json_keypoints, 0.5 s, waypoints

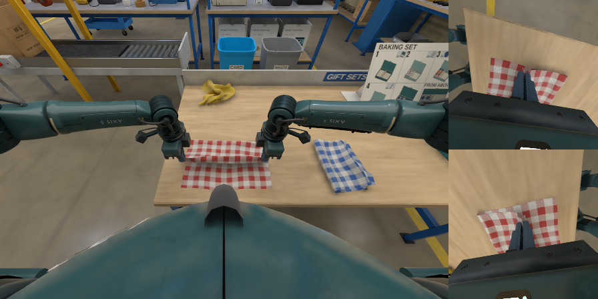R 446 -142 72, 5 1 -100, -100 3 -5, 2. L 447 148 70, 5 -1 -100, 100 0 5, 2. Base. Head 0 52. Camera 105 0 544, 62 0 -78, 0 -100 0
{"right": {"points": [440.0, -143.6, 191.5, 457.3, -142.5, 72.2, 434.9, -141.9, 71.1]}, "left": {"points": [441.1, 149.6, 190.3, 458.0, 148.0, 71.0, 435.6, 148.1, 69.9]}, "base": [0.0, 0.0, 0.000], "head": [-0.001, 0.899]}

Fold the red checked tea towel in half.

{"right": {"points": [420.0, -142.3, 149.8, 430.0, -141.2, 29.8, 409.5, -140.6, 29.9]}, "left": {"points": [421.5, 149.6, 149.5, 431.0, 148.1, 29.4, 411.0, 148.1, 29.5]}, "base": [0.0, -0.1, 0.000], "head": [-0.004, 0.899]}
